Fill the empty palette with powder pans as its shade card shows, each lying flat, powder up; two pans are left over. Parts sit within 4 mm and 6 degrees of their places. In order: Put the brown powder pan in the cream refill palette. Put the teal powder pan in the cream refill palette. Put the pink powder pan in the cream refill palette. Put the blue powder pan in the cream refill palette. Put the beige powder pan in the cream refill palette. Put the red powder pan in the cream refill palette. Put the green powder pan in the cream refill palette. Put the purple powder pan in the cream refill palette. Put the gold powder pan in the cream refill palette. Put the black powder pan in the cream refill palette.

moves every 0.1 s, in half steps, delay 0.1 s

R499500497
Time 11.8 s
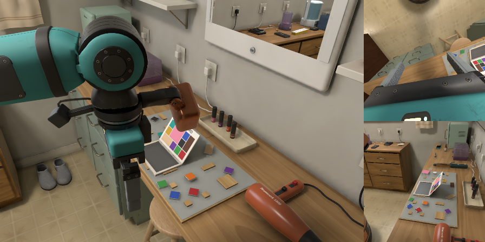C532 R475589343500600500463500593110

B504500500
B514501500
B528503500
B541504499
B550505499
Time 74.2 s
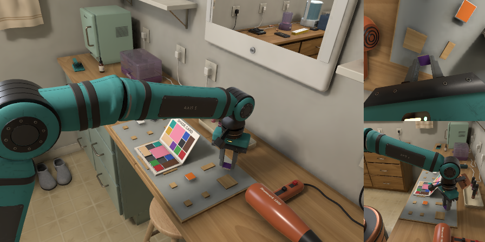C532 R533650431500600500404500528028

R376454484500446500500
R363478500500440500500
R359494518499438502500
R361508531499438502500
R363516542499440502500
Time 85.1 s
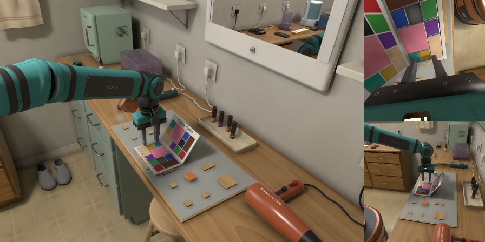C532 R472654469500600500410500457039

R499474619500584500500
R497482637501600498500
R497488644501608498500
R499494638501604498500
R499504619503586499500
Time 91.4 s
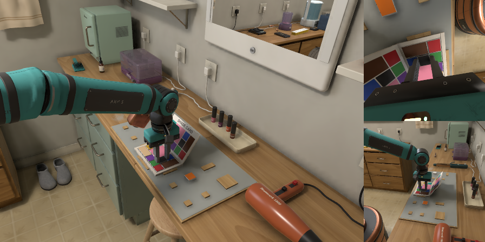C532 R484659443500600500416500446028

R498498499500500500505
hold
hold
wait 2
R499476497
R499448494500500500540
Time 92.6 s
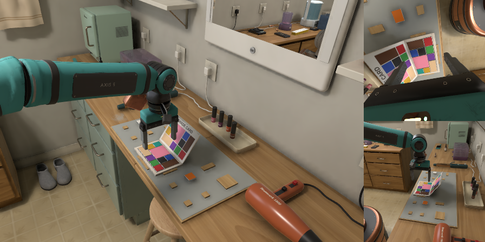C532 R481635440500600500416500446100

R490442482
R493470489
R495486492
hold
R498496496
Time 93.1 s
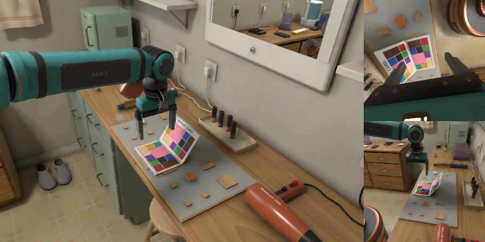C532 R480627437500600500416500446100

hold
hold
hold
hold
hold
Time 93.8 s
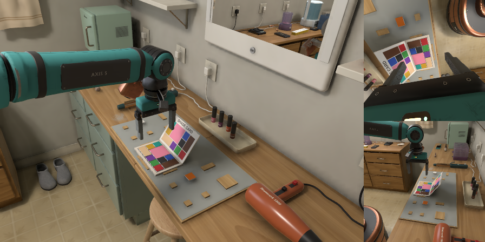C532 R480627437500600500416500446100

done
